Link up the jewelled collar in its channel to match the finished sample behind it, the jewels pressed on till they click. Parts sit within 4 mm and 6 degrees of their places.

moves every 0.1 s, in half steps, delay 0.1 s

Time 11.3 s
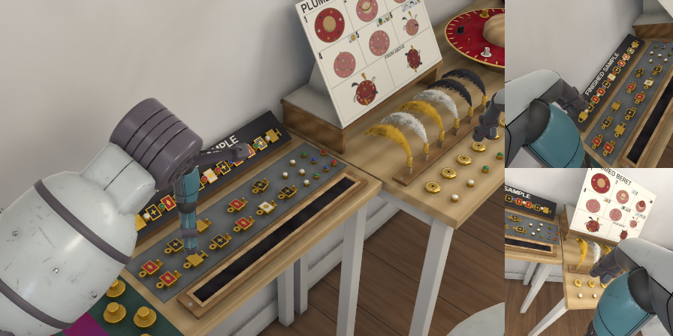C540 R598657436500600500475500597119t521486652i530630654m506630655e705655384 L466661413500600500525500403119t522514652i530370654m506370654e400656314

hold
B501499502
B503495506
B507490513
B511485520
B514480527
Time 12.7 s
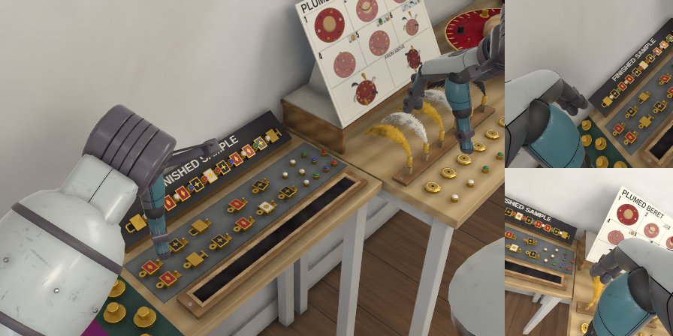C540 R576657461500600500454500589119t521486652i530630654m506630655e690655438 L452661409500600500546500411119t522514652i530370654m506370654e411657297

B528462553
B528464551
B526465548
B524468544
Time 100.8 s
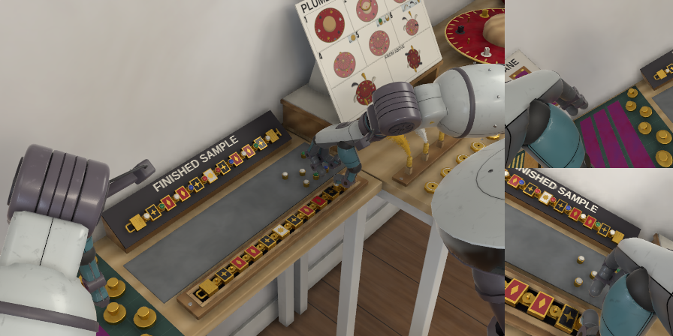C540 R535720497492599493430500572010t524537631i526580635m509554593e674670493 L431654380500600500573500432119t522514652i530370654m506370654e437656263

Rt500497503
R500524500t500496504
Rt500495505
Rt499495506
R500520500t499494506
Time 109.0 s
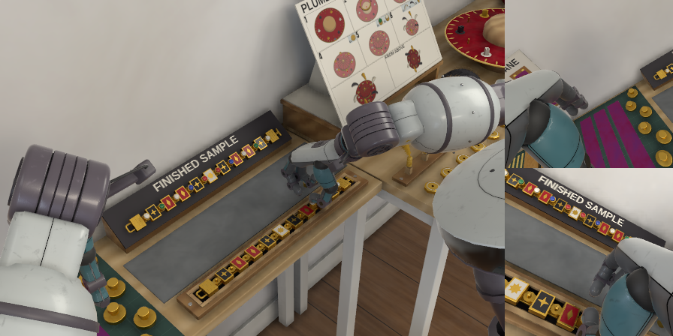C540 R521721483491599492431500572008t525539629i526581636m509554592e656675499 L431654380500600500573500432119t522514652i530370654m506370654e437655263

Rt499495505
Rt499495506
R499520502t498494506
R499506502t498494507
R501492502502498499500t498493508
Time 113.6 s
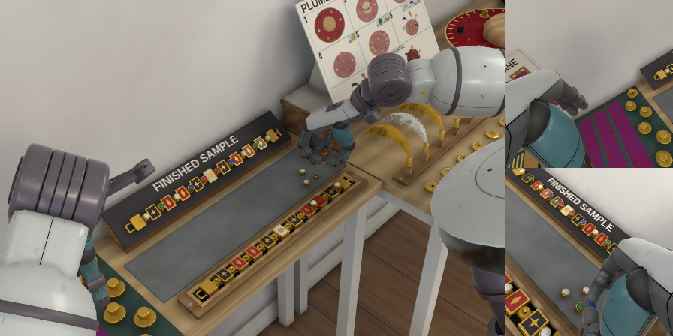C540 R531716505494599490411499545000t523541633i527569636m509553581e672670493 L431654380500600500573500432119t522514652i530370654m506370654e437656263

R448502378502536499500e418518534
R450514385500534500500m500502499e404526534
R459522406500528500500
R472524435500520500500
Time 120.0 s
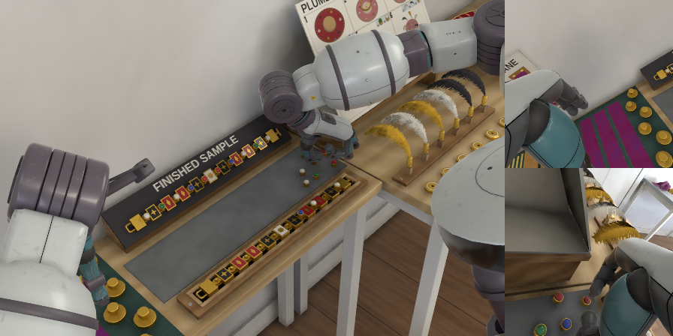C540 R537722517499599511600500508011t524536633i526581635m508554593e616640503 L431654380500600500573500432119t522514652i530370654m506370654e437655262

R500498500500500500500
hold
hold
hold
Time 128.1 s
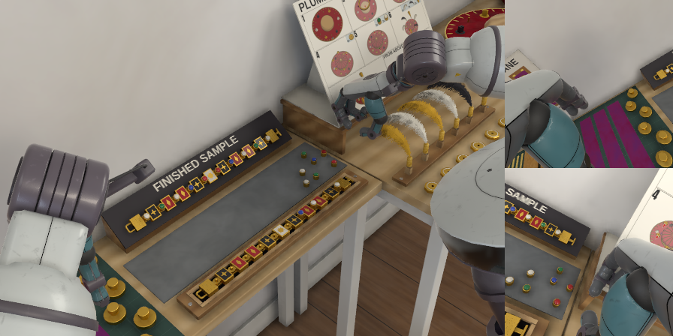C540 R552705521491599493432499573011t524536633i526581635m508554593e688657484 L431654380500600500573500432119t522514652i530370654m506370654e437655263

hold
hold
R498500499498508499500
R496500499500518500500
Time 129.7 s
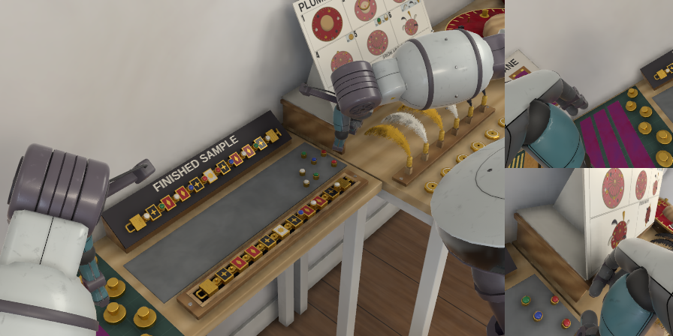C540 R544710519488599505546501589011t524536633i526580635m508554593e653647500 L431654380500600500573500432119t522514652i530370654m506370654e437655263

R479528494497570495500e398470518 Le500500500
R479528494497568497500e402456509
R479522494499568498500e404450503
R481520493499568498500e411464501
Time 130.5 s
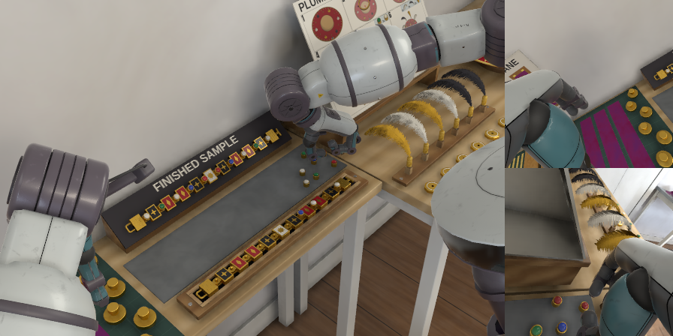C540 R537720517497599510599501515011t524536633i526581635m508554593e618635503 L431654380500600500573500432119t522514652i530370654m506370654e437655263

R498516499500512500500
hold
R502500501500500500500
hold
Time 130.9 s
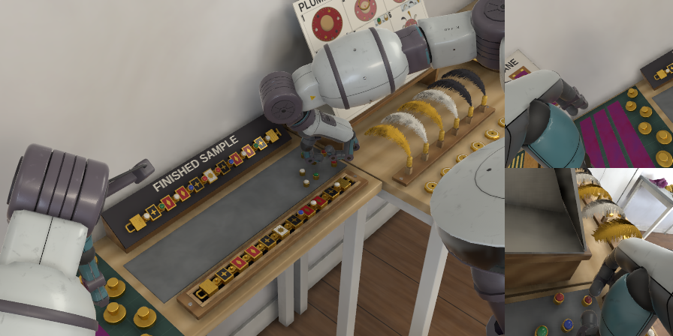C540 R537722517499599511600501507011t524536633i526581635m508554593e614636503 L431654380500600500573500432119t522514652i530370654m506370654e437655263

hold
R514498504500510500500
R526496505500518500500
R524504504500516500500
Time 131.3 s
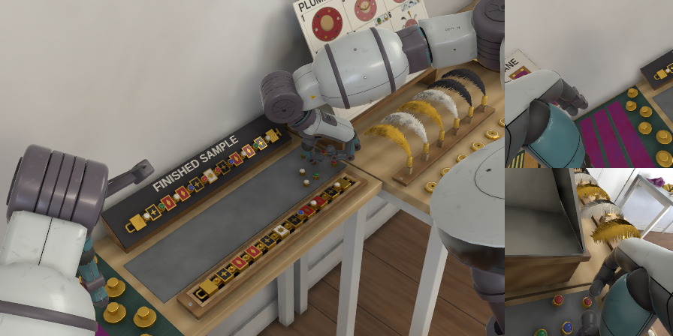C540 R537723517499599511600500505011t524536633i526581635m508554593e615636503 L431654380500600500573500432119t522514652i530370654m506370654e437655263

R510514501
R502524501
R500526500t500501500i500498500
R502524501t500504500i501495500
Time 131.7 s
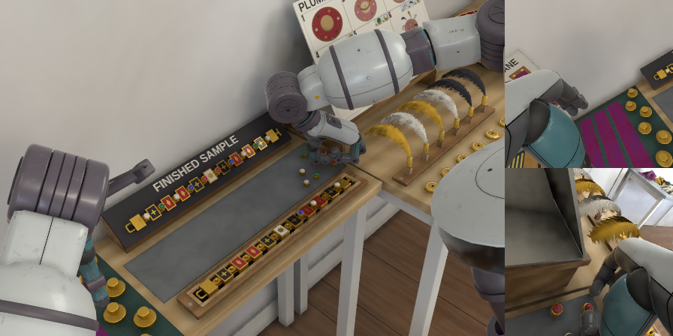C540 R541725518500599511600500498011t524536633i526581635m508554593e617638503 L431654380500600500573500432119t522514652i530370654m506370654e437655263

R502518499
R502510499i501495500
R500510500i500495500
Rt500501500
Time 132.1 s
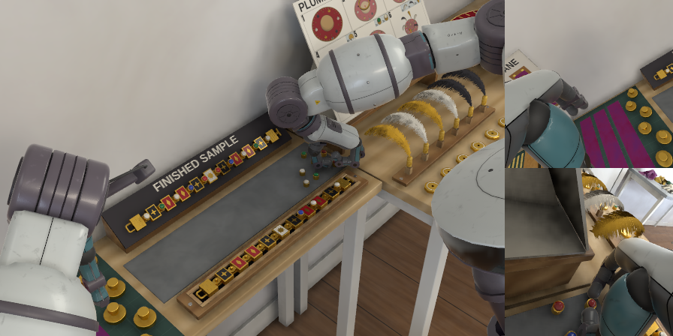C540 R541728518500599511600500498005t524540633i527575635m508554593e617640503 L431654380500600500573500432119t522514652i530370654m506370654e437655263

Rt500502501i500496501
R500508500t500498501i500501501
Rt500501500i500499500m500500499
Rt500503498i500497498m500499496
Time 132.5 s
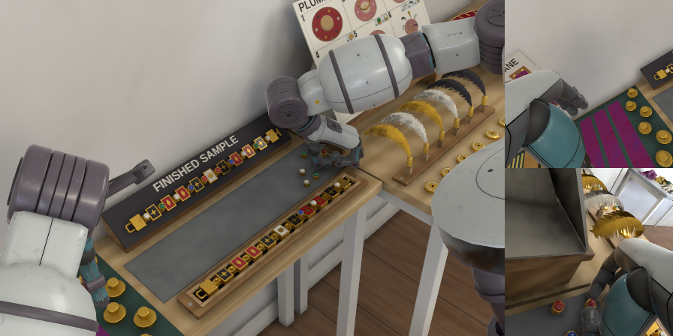C540 R541728518500599511600500498002t524540633i527572635m508554593e617640503 L431654380500600500573500432119t522514652i530370654m506370654e437655263

Rt501505498i501495498
Rm500500496
R500500500t501505499i501495499m500500496
R499492502t500505499m500500496
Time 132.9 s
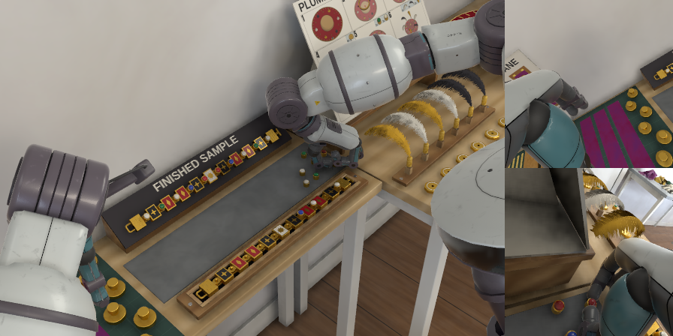C540 R541728517500599511600500498000t525542631i528571634m508554588e617640503 L431654380500600500573500432119t522514652i530370654m506370654e437655263

R499478502i501495499m500500496
R500464500t500506499i501494498m500500496
R499456496500496500500e503474495
R494454490500488500500i501493497m500500496
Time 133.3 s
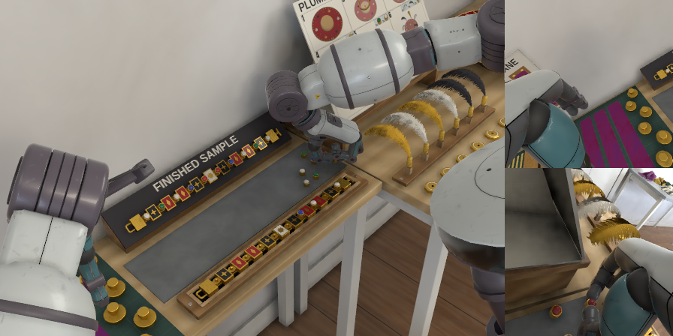C540 R541724518500599511600500498000t524542632i528571635m508554584e618638503 L431654380500600500573500432119t522514652i530370654m506370654e437655263

R487460480500474500500
R480470466500456500500i500494497m500501497
R474482456500442500500t500503498i500496498
R470490449500434500500t500504498i500495498m500502499e503478495
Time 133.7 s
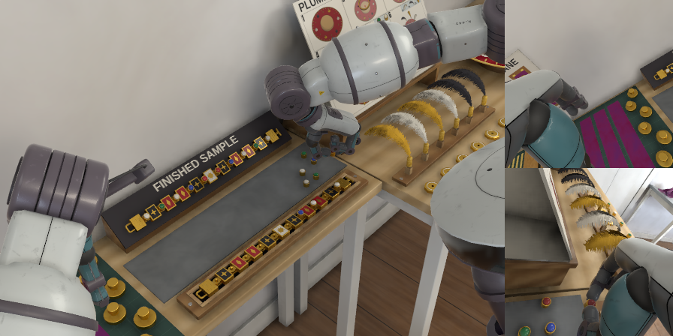C540 R539716514498599510599500516000t524542633i527571635m508554580e618633502 L431654380500600500573500432119t522514652i530370654m506370654e437655263

R469498444500430500500t500505498e503478495
R467498444500428500500t501506498i501494497
R467498446499428502500t501507498
R467500446499428502500t501507497i501493496
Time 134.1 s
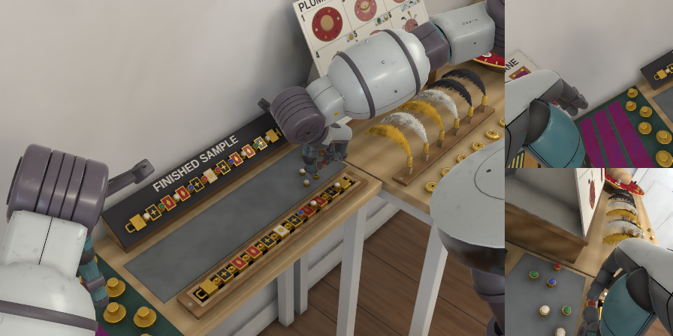C540 R531715501494599508576500565001t524542633i527571635m508556579e618630501 L431654380500600500573500432119t522514652i530370654m506370654e437655263

R469500446499428502500e518488496
R469500446499428502500
R467498446499428502500e528514503
R467500446499428502500e533530507
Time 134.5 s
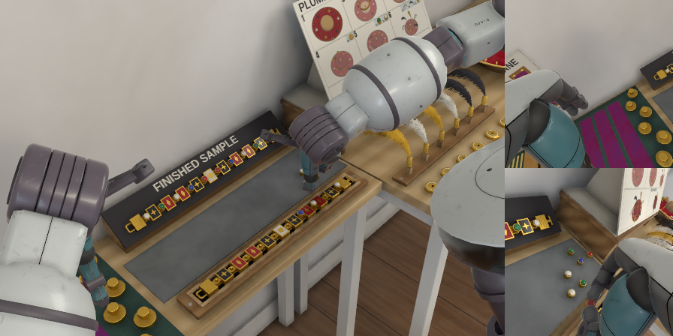C540 R525715490491600504534499594000t525543633i527571635m508556579e621627501 L431654380500600500573500432119t522514652i530370654m506370654e437655263

R466500448499428504500e538534506
R466500448499428504500e542542507
R466498450499430504500e542542507
R466502448498430501500e536526503
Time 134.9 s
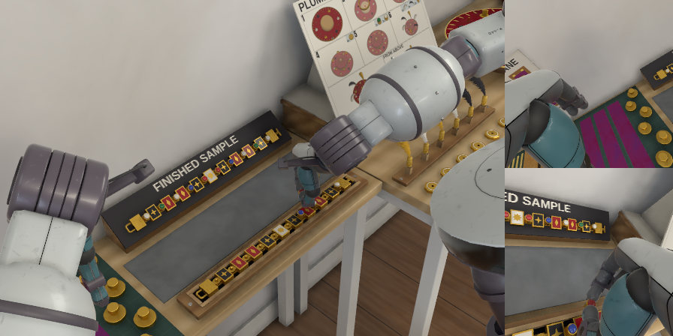C540 R519715480490600500490499599000t525543633i527571635m508556579e627634502 L431654380500600500573500432119t522514652i530370654m506370654e437655263

R466508450498430501500e529514499
R467520452498434501500e524520502
R472524464497446503500e520518501 Le501498496
R482526474497464503500
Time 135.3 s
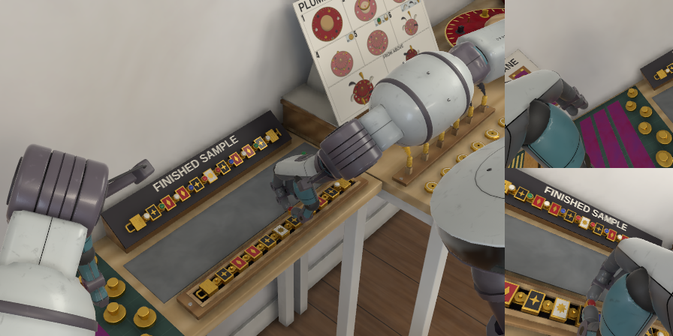C540 R511717468493600495440500580000t525543633i527571635m508556579e631638503 L431654380500600500573500432119t522514652i530370654m506370654e437655263

R491522485497480503500
Rt500505498i501494497
hold
Rt500502499i501497498
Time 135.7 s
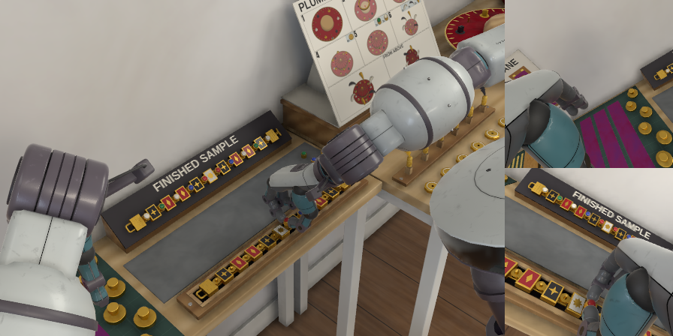C540 R510720465492599493430499572001t524542633i527571635m508556579e632640503 L431654380500600500573500432119t522514652i530370654m506370654e437655263

Rm500499501
R499502502m500499502
R501502504
R502502507
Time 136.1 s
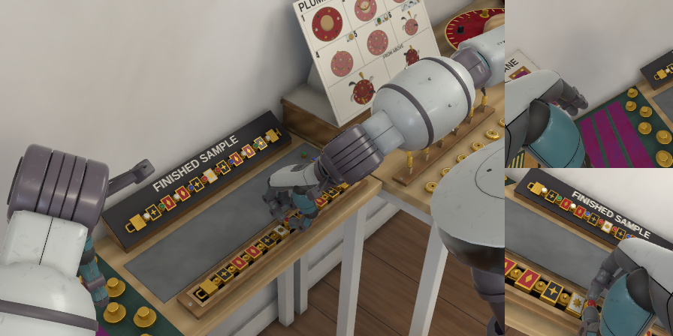C540 R510720465492599493431499572001t524542633i528571635m508555580e632640503 L431654380500600500573500432119t522514652i530370654m506370654e437655263

R502504507
R501508504i500497499m500500501
R499512504t500501500i500499500m500500501
R499512502t500499500i500501500m500500499
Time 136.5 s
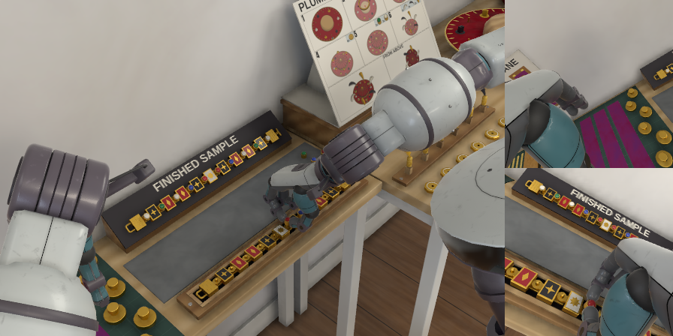C540 R510721466492599493431500572001t524542633i527571635m508555581e633641503 L431654380500600500573500432119t522514652i530370654m506370654e437655263

R499508502m500500499
Rt500499500
Rt500499500i500501500
Rt500497500i500503500
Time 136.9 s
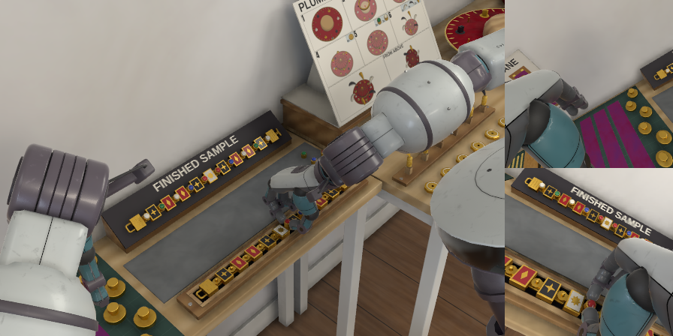C540 R510723467492599493431500572003t524540633i527572635m508555580e633642503 L431654380500600500573500432119t522514652i530370654m506370654e437655263

Rt500493500i499509500m500499504
Rt500495500m500500507
Rt500498500i499505500m500500507
Rm500500507
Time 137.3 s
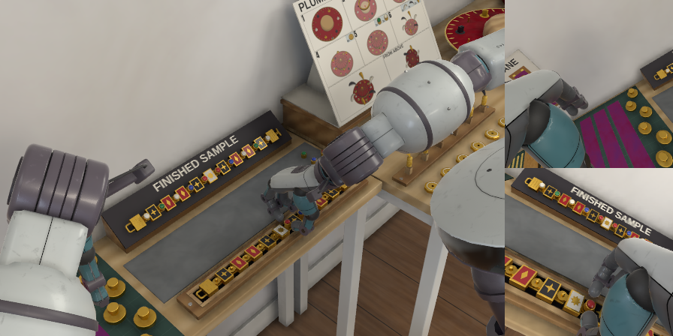C540 R510723467492599493431500572011t524535633i527579635m508554584e633642503 L431654380500600500573500432119t522514652i530370654m506370654e437655263

R500494500m500500506
R500484500
R497478503
R489480510m500500501
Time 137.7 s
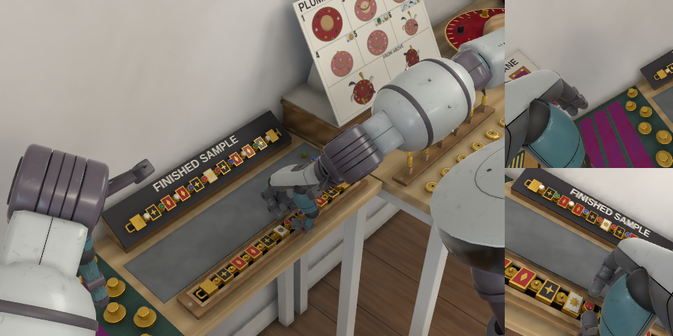C540 R510721467492599493431500572012t524535633i526581635m508555592e634641503 L431654380500600500573500432119t522514652i530370654m506370654e437655263

R483488516
R480498520
R486510515e491500502
R494518509e493504502
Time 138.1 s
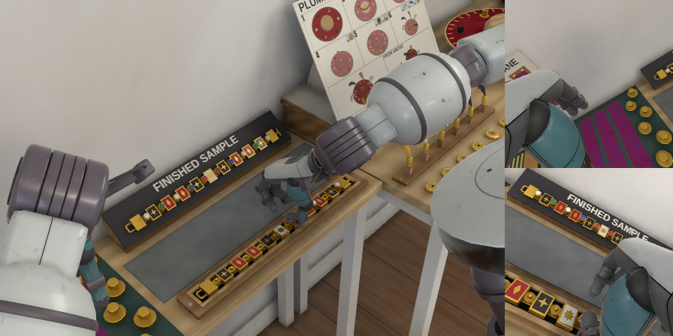C540 R507719469492599493431500572012t524535633i526581635m508555593e632640503 L431654380500600500573500432119t522514652i530370654m506370654e437655263

R502522501e498506501 Le500500500
R507528498
R506530500
R501524502t499497504
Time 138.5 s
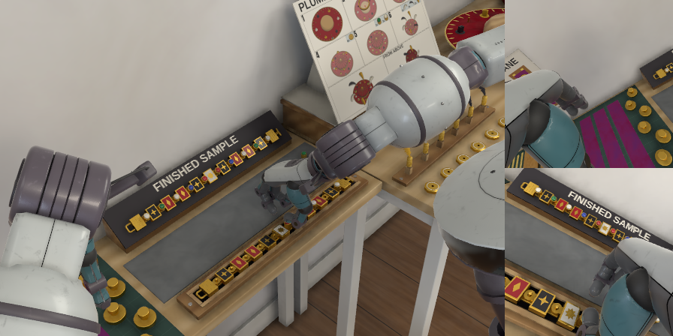C540 R507721470492599493430500572009t525538630i526581635m508555593e632641503 L432654379500600500573500432119t522514652i530370654m506370654e437655263

Rt499497505
Rt499497506
Rt499496507
R499520504t499495507
R501508504t498494507
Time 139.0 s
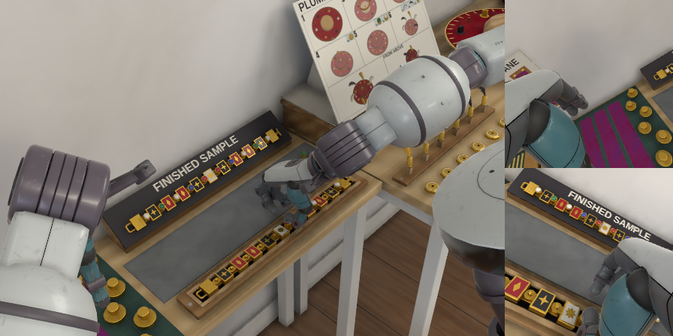C540 R507721470492599492430500572008t525539630i526581635m508555593e632641503 L431654380500600500573500432119t522514652i530370654m506370654e437655263

R501494504t498494507
R507482512502500499500t498493506
R516472525505500497500t498494504
R530472551508498492500t500499499e539486492
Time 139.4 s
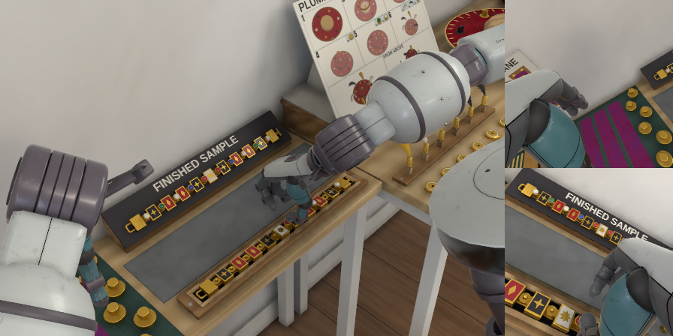C540 R508718472493599493430500572014t523533637i526581635m508555593e633640503 L431654380500600500573500432119t522514652i530370654m506370654e437655263

R541478573511496489500t501503497e552502491
R550488594514496487500t501504496e560524491
R554498601514496485500e560526491 Le498504499
R555500606516496486500e553514487
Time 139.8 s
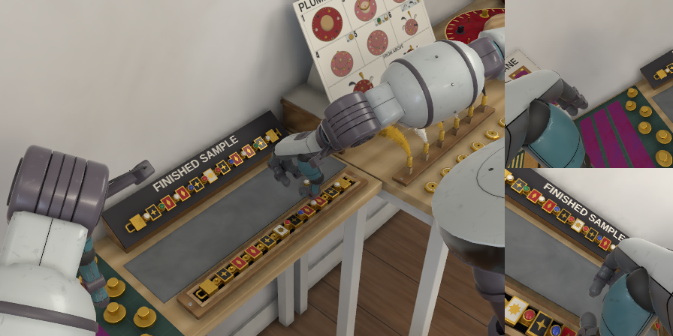C540 R516714487500600501429500570012t524535634i526581635m508555593e643641501 L431654380500600500573500432119t522514652i530370654m506370654e437655262

R556504602517496484500e547510488
R553500603517496484500e547504488
R554510601514496485500e540522490
R550520598514496487500e539534492
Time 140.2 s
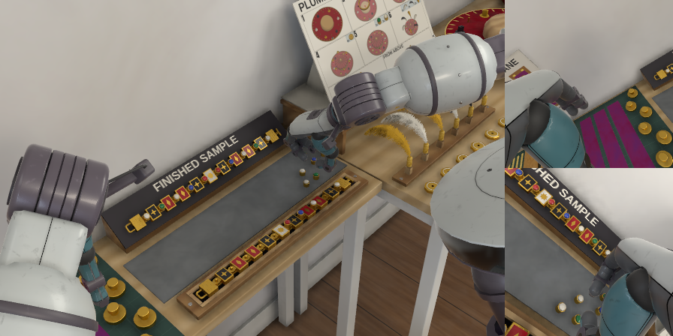C540 R528715509511599512427500568012t524535633i526581635m508555593e654643499 L431654380500600500573500432119t522514652i530370654m506370654e437655263

R547532589514496487500
R534534565513498491500
R519526538508498494500
R508512517
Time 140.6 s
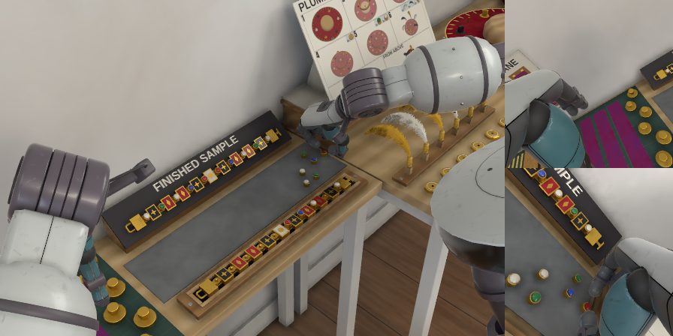C540 R536720526517596520425500566012t524535633i526581635m508555593e660649498 L431654380500600500573500432119t522514652i530370654m506370654e437655263

R503504505502500499500
hold
hold
hold
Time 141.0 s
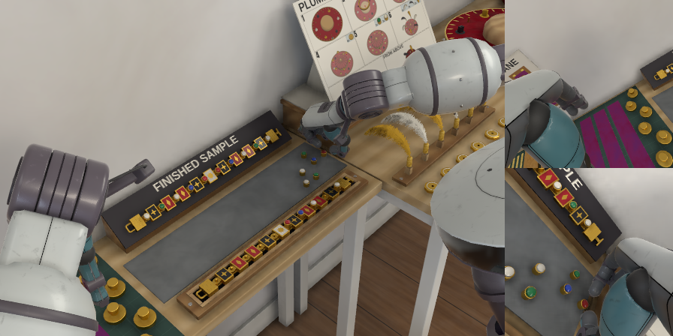C540 R537721527518596522425500566012t524535633i526581635m508555593e661650498 L431654380500600500573500432119t522514652i530370654m506370654e437655263

R497506510
R495512517
R496522515
R496528507i500498500
R498526501t500503500i500495500
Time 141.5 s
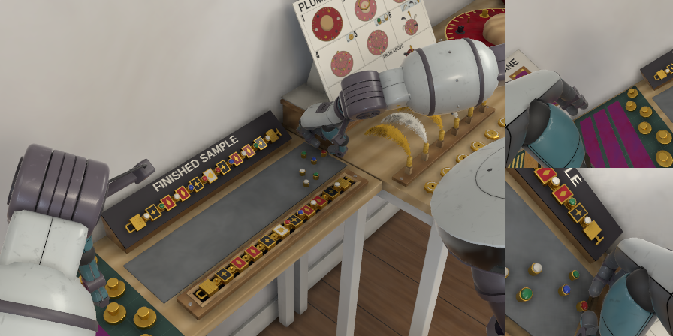C540 R536724529519596521425500566012t524535633i526581635m508555593e659650498 L431654380500600500573500432119t522514652i530370654m506370654e437655263

R498518499t500503500
R500508500t500504500i501495500
Ri501495501
Rt500503500
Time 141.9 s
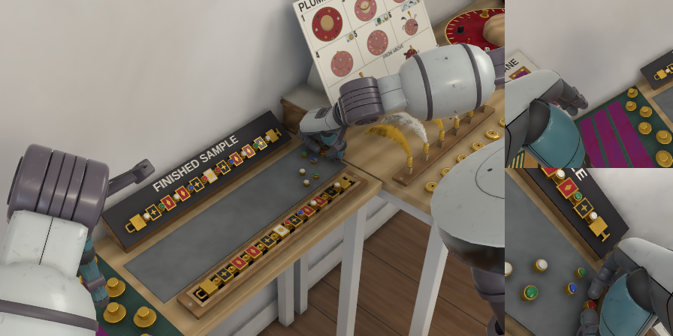C540 R535727530518596522425499566007t524538633i526577635m508555593e659651499 L431654380500600500573500432119t522514652i530370654m506370654e437655263

Rt500503500i500496501
Rt500504500i500495501
Rt500500499i499500500
Rt500502498i500498499m500500499
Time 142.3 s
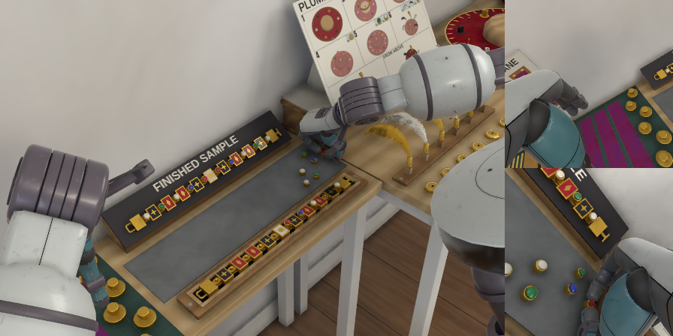C540 R535727530518596522425499566002t524541634i527572635m508555593e659651499 L431654380500600500573500432119t522514652i530370654m506370654e437655263

Rt501504497i501496497m500499496
Rt501506497i501494497
R500500500m500500496
R500490500t501506498i501494498m500500496
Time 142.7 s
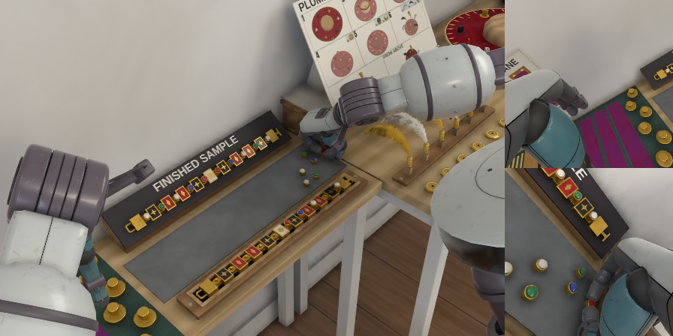C540 R536727530518596522425499566000t524542632i527571634m508554590e659651499 L431654380500600500573500432119t522514652i530370654m506370654e437655263

R499476498m500500496
R495462495t500504499i500496499m500500496
R493456488t500502500i500498500m500500496e498480499
R493454481i500498499m500500496 Le499502502
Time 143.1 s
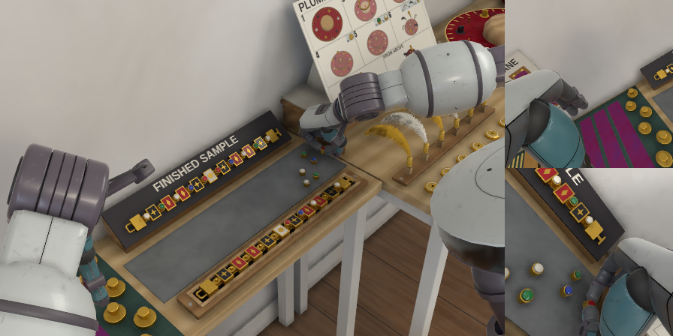C540 R535724529518596522425499566000t525542632i527570635m509554585e659650498 L431654380500600500573500432119t522514652i530370654m506370654e437655263

R485458465m500501497
R473470437501502498500t500503499i501496498m500501499e469482508
R457478412t500504499e451474514
R449490395500504500500e431474517
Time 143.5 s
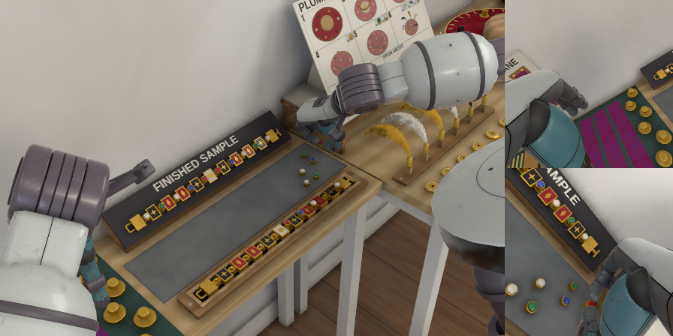C540 R532715522518596522425499566001t524542633i527571635m509555581e656647499 L431654380500600500573500432119t522514652i530370654m506370654e437655263

R447498389500504500500t500505498m500500499e419474518
R447502389501504498500i501495498
R447500389499504498500t501506498i501494498m500501498
R445500388498504499500i501493497
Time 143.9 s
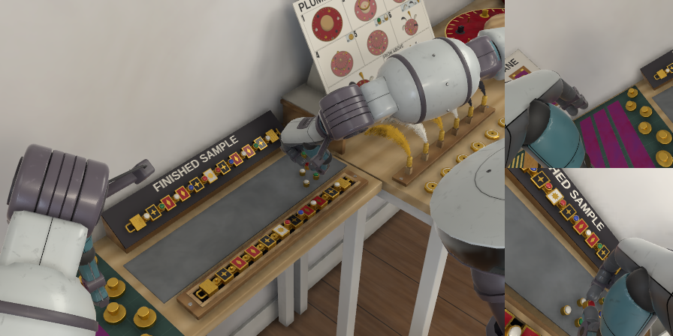C540 R522714500519596522427499568000t524542633i527571635m509555580e641642502 L431654380500600500573500432119t522514652i530370654m506370654e436656263

R445500388498504499500t501507497e386476507
R445500388500504500500i501493496e378472501
R448508391500504500500t501507497
R453522398
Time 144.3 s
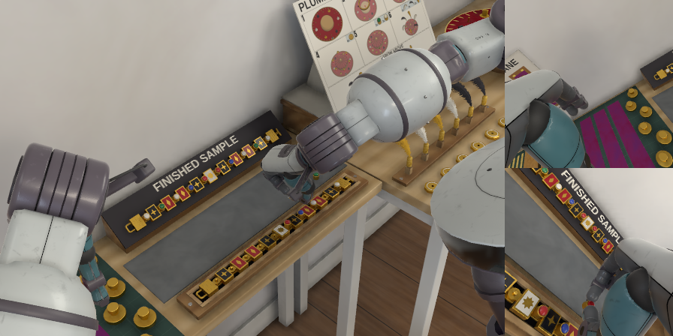C540 R512713477520596521429499570000t524543633i527570636m509556579e618637503 L431654380500600500573500432119t522514652i530370654m506370654e437655263

R461528419498502499500
R473528445
R485520469500502500500
hold
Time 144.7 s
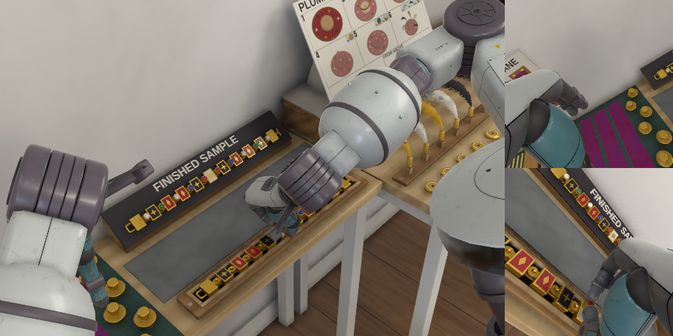C540 R504718460520596521430499572000t524543633i527570636m509556579e598638501 L431654380500600500573500432119t522514652i530370654m506370654e437655263

R499502498
hold
hold
R498500506
R497502512t500505498i501494497
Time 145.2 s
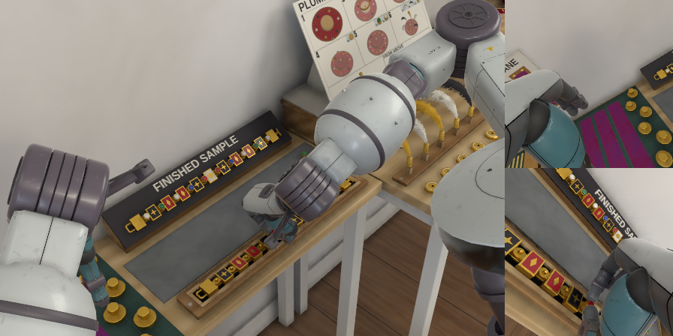C540 R503720458520596521431499572000t524543633i527570636m509556579e596639501 L431654380500600500573500432119t522514652i530370654m506370654e437655263

R499508510t500502499i500498499
R500512506t500499500i500501500
R502510501
Rt500498500i500502500
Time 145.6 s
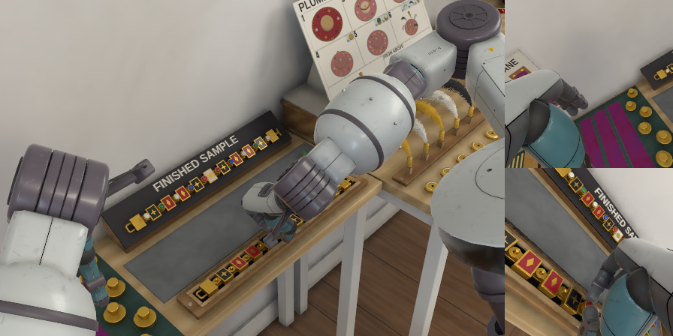C540 R503721460520596521431499572000t524543633i527570635m509556579e597640501 L431654380500600500573500432119t522514652i530370654m506370654e437655263

hold
Rt500496500i499504500
Rt500494500i499508500m500499504
Rt500494500i499509500m500500507
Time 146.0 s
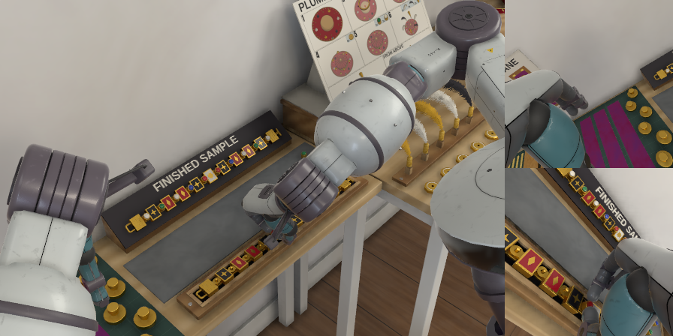C540 R503721460520596521431499572003t524541633i527572635m509556579e596640501 L431654380500600500573500432119t522514652i530370654m506370654e437655263

Rt500497500i499506500m500500507
Rm500500507
R499496502495500505500m500499506
R501488502486500515500m500499505e551506510
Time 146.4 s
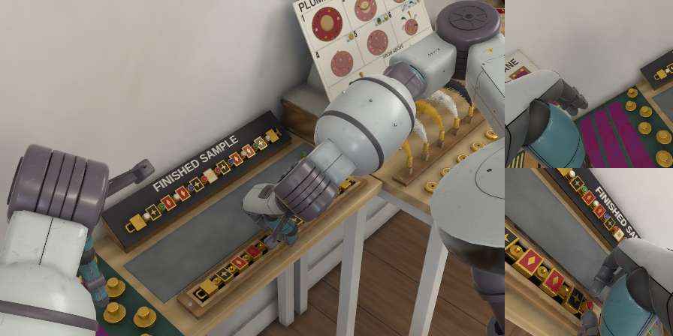C540 R503721460520596521431499572012t524535633i526581636m509556587e596640501 L431654380500600500573500432119t522514652i530370654m506370654e437655263

R500484508477500523500m500499503e577514512
R494484515473500530500m500500502e592522512
R487490519471500532500
R484498521473500530500
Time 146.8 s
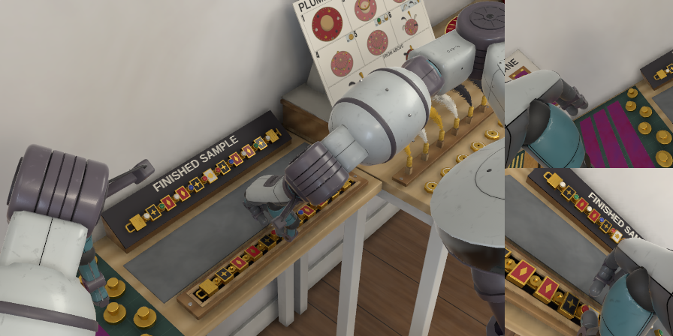C540 R502719461507599508431500572012t524535633i526581636m509554592e609642503 L431654380500600500573500432119t522514652i530370654m506370654e437655263

R485508517479500523500
R494518509
R499522502
R505524497499500502500t500500501
